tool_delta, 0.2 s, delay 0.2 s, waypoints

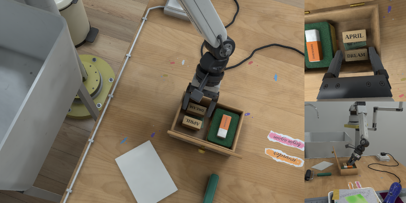R 117 809 292, -20 82 -54, -94 -1 33, 56. Camera 1600, 0 93 36, 100 0 0

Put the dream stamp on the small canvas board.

R497500506501499499500
